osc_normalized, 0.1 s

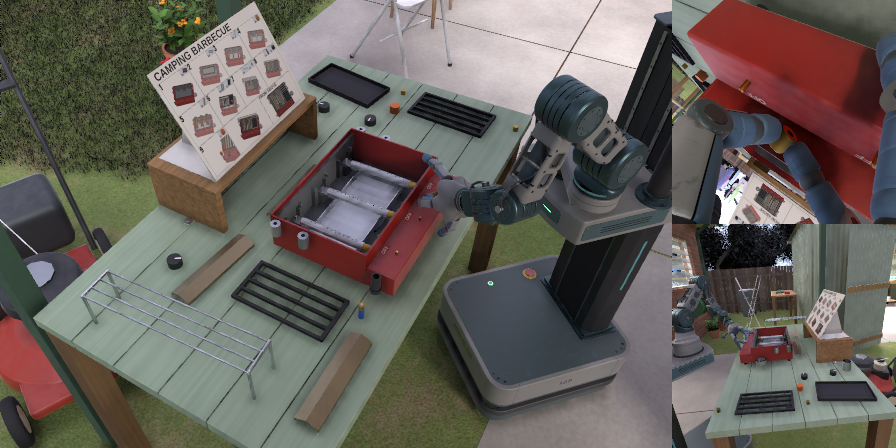R 414 -37 122, 6 -79 -61, 100 8 0, 10, tips 0 -16 154, 97 0 156, 0 13 153, -98 0 156. Base. Camera 952 957 1167, -19 -67 -72, -96 28 -1

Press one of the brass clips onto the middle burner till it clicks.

[-0.001, -0.003, -0.035, -0.002, 0.005, -0.003, 1.00, 0.000, 0.000, 0.000, 0.000, 0.000, 0.000, 0.000, 0.000, 0.000, 0.000, 0.000, 0.000, 0.000, 0.000, 0.000]
